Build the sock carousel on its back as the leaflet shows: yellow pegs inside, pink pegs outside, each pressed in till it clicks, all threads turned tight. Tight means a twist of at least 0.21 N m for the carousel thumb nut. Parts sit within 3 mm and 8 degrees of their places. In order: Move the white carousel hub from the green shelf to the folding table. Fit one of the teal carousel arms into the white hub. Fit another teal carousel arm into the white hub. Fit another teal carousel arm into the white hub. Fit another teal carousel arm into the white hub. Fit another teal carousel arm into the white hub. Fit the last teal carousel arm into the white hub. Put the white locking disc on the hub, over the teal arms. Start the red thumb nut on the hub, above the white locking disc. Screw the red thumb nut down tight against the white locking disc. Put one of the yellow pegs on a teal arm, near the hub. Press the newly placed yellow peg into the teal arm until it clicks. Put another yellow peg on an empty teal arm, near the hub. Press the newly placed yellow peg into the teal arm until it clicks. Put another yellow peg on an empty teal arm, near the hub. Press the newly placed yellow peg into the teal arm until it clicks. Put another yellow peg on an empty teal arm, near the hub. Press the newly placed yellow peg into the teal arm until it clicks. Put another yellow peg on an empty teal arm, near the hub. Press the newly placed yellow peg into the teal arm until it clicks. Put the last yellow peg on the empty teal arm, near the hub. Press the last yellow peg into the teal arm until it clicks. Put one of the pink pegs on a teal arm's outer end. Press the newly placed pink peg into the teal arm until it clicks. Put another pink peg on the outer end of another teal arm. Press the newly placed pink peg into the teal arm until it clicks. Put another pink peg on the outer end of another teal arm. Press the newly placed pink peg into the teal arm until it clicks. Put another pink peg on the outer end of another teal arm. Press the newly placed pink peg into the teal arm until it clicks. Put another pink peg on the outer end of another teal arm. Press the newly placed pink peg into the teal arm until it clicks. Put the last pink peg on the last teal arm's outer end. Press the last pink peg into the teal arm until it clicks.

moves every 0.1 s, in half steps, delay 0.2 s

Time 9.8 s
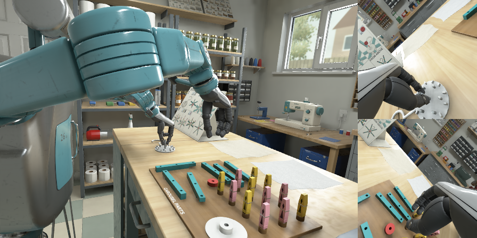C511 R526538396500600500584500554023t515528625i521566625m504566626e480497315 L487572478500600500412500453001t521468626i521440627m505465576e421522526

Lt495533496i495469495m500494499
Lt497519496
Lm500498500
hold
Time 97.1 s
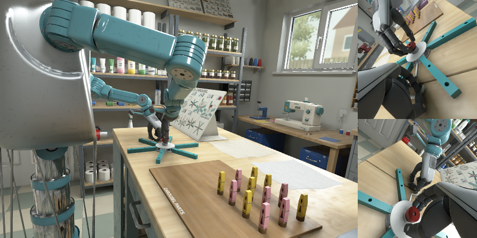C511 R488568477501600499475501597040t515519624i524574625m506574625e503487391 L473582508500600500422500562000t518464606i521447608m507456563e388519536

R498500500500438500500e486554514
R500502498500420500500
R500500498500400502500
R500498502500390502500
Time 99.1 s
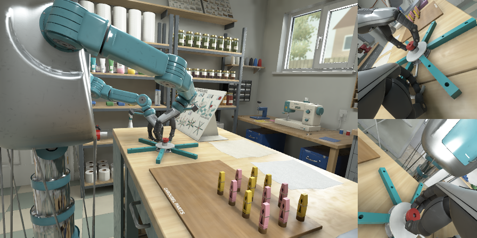C511 R487568477500600500406500466027t515525625i524567626m506568626e492497425 L473582508500600500422500562000t518464606i521447608m507456563e388519536

R500500498500608500500e537504394
R500500498502612500500t503511498i499494499m500494498
R500500498502610500500e521494392
R500500498500606502500i499494498
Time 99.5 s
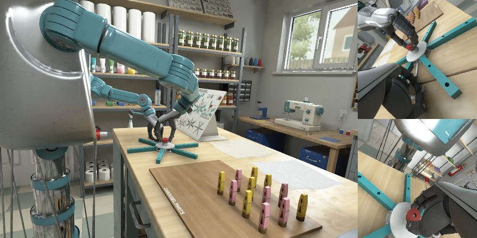C511 R487568477501600499404501529025t514526624i524565626m506567625e499498405 L473582508500600500422500562000t519464606i522447608m507456563e388520536

R500500498500594502500e512476434
R500500500502580500500
R498500500502572500500e500496462
R498500500502570502500e488528460
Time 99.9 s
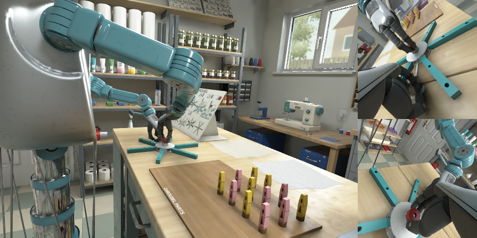C511 R487568476501600499449502586025t515527624i524565625m507567625e502494391 L473582507500600500422500562000t519464606i522447608m507456563e388520536

R498500500502572500500e478556462
R500500500500574500500e468576468
R500502500500586500500
R502500502500600498500
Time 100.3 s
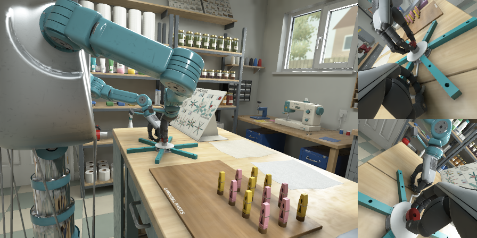C511 R487568477500600499499501600025t515526624i524565625m507567625e498504383 L473582508500600500422500562000t519464606i522447608m507456563e388520536

R502500502500610498500
R502500502500612498500
R502500502500612498500
R500500502500612498500e455546590
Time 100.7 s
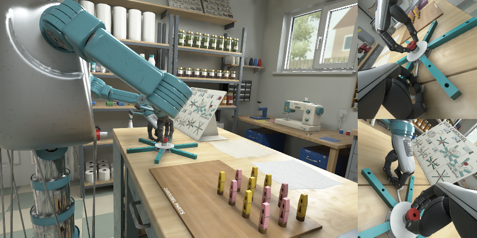C511 R487568477499600500567501574025t515526624i524565625m507566625e489519389 L473582508500600500422500562000t519464606i522447608m507456563e388520536

R498500502498592498500
R498500502498564498500
R500500500498546500500
R500500500498542500500e484504538
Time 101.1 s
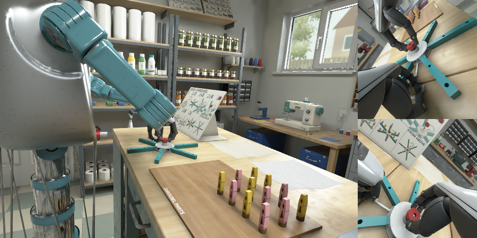C511 R487568477499600501599500511025t515526624i524565625m507566625e481526404 L473582508500600500422500562000t519464606i522447608m507456563e388520536

R496500504500540500500e516468546
R498500502500534500500e546436544
R502500500498518500500
hold
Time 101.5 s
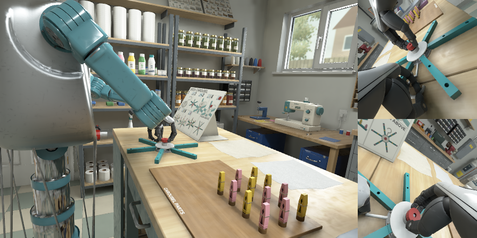C511 R487568477500600501598501481024t514526624i524565625m507567625e483521413 L473582508500600500422500562000t519464606i522447608m507456563e388520536

Rt504511497e504492504
hold
hold
hold
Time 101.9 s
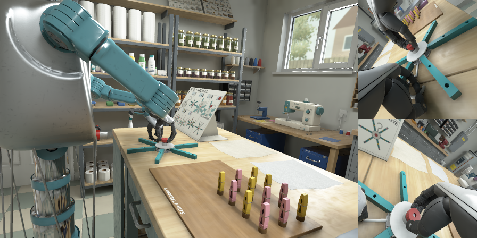C511 R487568477500600500597500476024t515526624i524565625m507567625e485518414 L473582508500600500422500562000t519464606i522447608m507456563e388520536

R500500500500502500500t501506499i500497499m500497499
R500500500500496500500t500501500i500499500m500499500
R500500500500454500500t500499500i500501500m500501500
R500500500500410500500t500499500i500502500m500502500
R500500498500392500500t500498500i500502500m500502500e549454420
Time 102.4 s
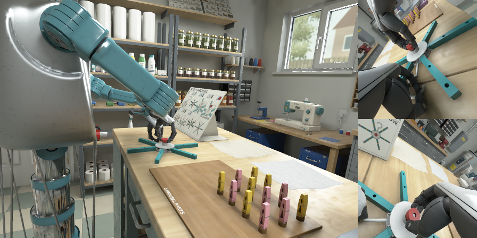C511 R487568477500600500598500481026t515526624i524566625m506567626e487517411 L473582508500600500422500562000t519464606i522447608m507456563e388520536

R502500498500390500500t500497500i500503500m500503500
R500500500500390502500t500494500i500506500m500506500
R500500498500388502500m500505500e533440426
R500500498500388502500t499498500
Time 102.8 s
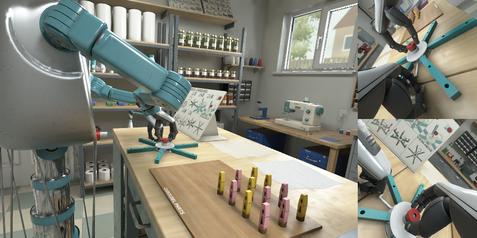C511 R487568477500600499583500556032t516523624i524569625m506570626e496507395 L473582508500600500422500562000t519464606i522447608m507456563e388519536

R502500498500394502500
R502498500502412502500e520436492
R502498502502432502500
R502500500502444502500e516436530
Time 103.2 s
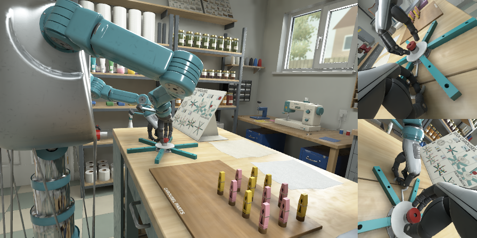C511 R487569477501600498517502598039t515519624i524573625m506574626e502494387 L473582508500600500422500562000t519464606i522447608m507456563e388519536

R502500500500446502500
R506498502500450500500e506464532
R506498502500452500500e498510510
R500500500500452500500e492544498
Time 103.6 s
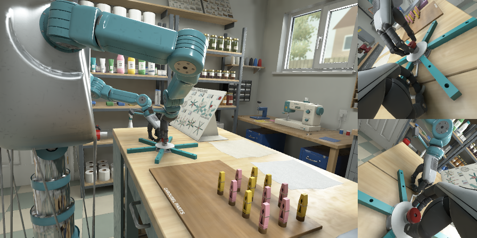C511 R487568477500600499474501597039t515520624i524573625m506574626e504483394 L473582508500600500422500562000t519464606i522447608m507456563e388520536

R498500500500452500500
R500502498500442500500e490544518
R500500500500418500500
R500500500500400500500
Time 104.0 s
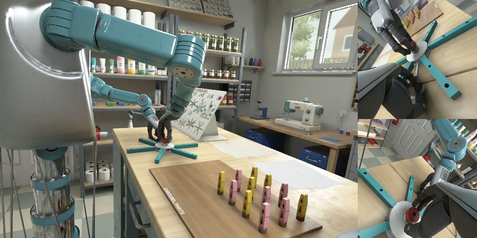C511 R487568477501600499446501584039t515520624i524573625m506574626e503489394 L473582508500600500422500562000t519464606i522447608m507456563e388519536

R500498502500392500500
R500500500500390500500e471504608
R500502500500388498500
R500500500498406498500
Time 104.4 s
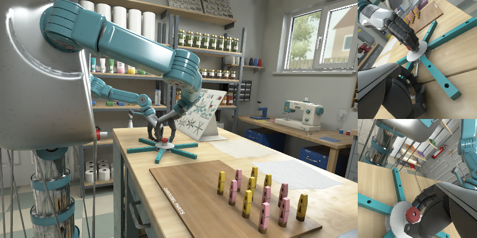C511 R487568477500600500402500521039t515520624i524573625m506574626e498496414 L473582508500600500422500562000t519464606i522447608m507456563e388519536

R500500500498448498500
hold
hold
R502500500
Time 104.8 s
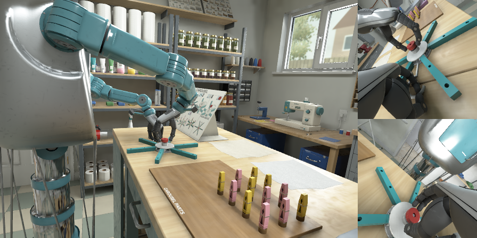C511 R487568477499600500405499468039t515520624i524573625m506574626e492496425 L473582508500600500422500562000t519464606i522447608m507456563e388519536

hold
Rt500503500i500498500m500497500
R500500500500498498500t500508500i500492500m500492500
R498500498500496498500t500509500i500491500m500491500
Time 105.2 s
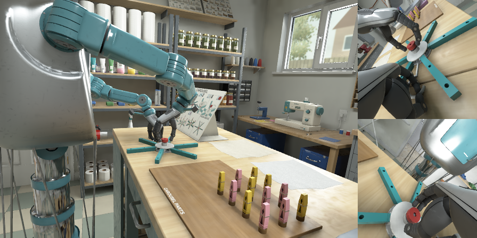C511 R487568477500600500405500468038t515520624i524573625m506574626e492496425 L473582508500600500422500562000t519464606i522447608m507456563e388519536

Rt501505499i499498499m500498499
Rt501507498i499498499m500497498
Rt501510497i499498499m500497498
R500500500500506500500t501509498i500496499m500495498
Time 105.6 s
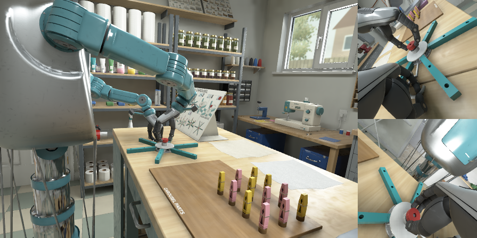C511 R487568477501600500406501466027t515526624i524568625m506569625e493496425 L473582508500600500422500562000t519464606i522447608m507456563e388519536

R498500500500540500500i500495499e518498468
R498500500500582500500
R500500498500604502500e537500400
R500500498500610502500
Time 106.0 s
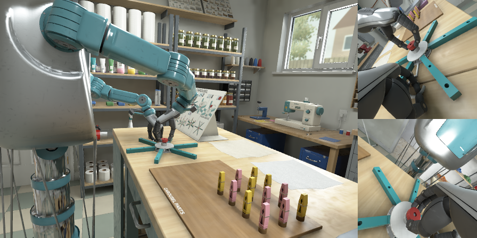C511 R487568477501600500400501496025t515528624i524567625m507568625e496496418 L473582508500600500422500562000t519464606i522447608m507456563e388519536

R500500500500610500500
R500500500502608500500e517478410
R500500500502590500500e514464440
R500500500502566502500
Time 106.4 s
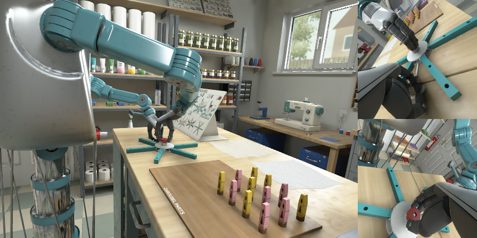C511 R487568476501600499428502569025t515528624i524567625m507568625e502493397 L473582508500600500422500562000t519464606i522447608m507456563e388520536

R500500500502554502500
R500500500502550500500e508460496
R498500500500548500500
R496500500500550502500
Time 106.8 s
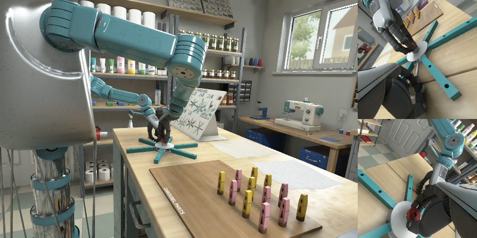C511 R487568476501600499465501594025t515528624i524567625m507568625e504486392 L473582508500600500422500562000t519464606i522447608m507456563e388519536

R496500500500552502500
R500500500500554500500
R502500502500558498500
R502500502500578498500
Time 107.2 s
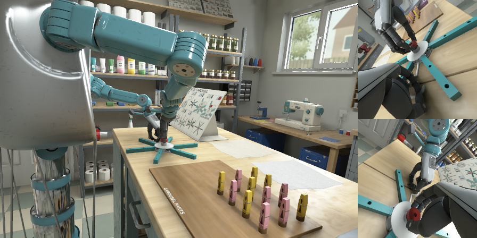C511 R486568476499600499502501600025t515527624i524567625m507568625e503490389 L473582508500600500422500562000t519464606i522447608m507456563e388519536

R502500502502598500500e480562514
R502500502502610500500
R502500504500612498500
R502500504500612498500e467556580
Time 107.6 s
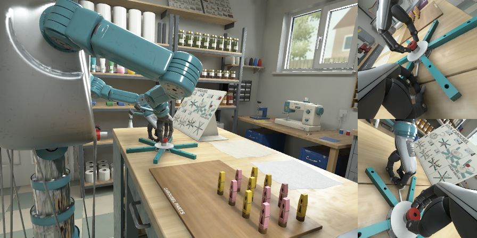C511 R486568476499600500564501577025t515527624i524567625m507568625e498503391 L473582508500600500422500562000t519464606i522447608m507456563e388520536

R500500502500612498500
R500500502498610500500
R500500502498602500500e453538580
R498500500498564498500
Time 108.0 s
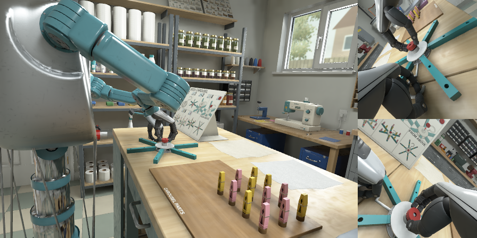C511 R487568477499600501599501515025t515527624i524567625m507568625e493512404 L473582508500600500422500562000t519464606i522447608m507456563e388519536

R498500500498524498500
hold
hold
R500500500500500500500t502507499i499497500m500497500
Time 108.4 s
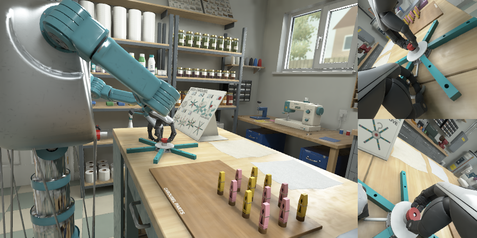C511 R487568477500600500597500475025t515527624i524567625m507568625e486517414 L473582508500600500422500562000t519464606i522447608m507456563e388520536

R500500500500494500500t501502500i500499500m500499500
R500500500500456500500t500499500i500501500m500501500
R502500500500412500500t500499500i500501500e544464438
R502500500500392500500t499498500i500502500m500502500
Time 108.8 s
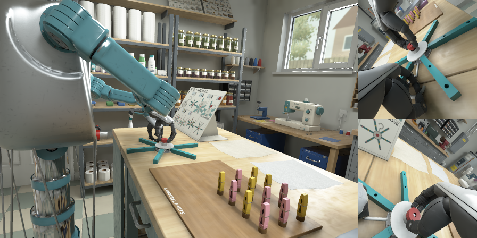C511 R487568477500600500599500488026t515526624i524567625m507569625e488516412 L473582508500600500422500562000t519464606i522447608m507456563e388520536

R500500498500388500500t499498500i500503500m500503500
R500500498500388502500t499496500i500504500m500504500e537444418
R500500500500390502500t500497500
R500500500500390502500t500497500i500502500e528436446
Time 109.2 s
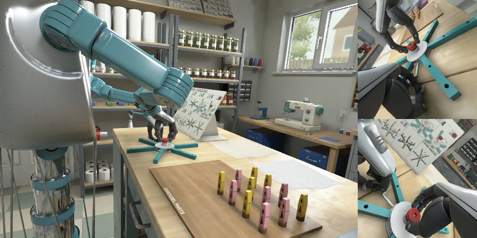C511 R487569477500600499576500565032t514524624i524570625m507572625e497506395 L473582508500600500422500562000t519464606i522447608m507456563e388519536

R500500498500392502500i500502500
R502498500502412502500
R502498502502434502500t501499500
R500498500502446502500m500501500e514440528
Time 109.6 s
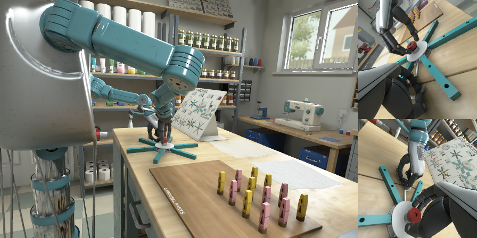C511 R486569477500600499511501599037t514521624i524573625m507573625e502493388 L473582508500600500422500562000t519464606i522447608m507456563e388520536

R500498500500448502500e512436538
R504498502500450500500t500499500 Li499506496e502494504
R504500502500452500500e498504516
R502500502500454500500
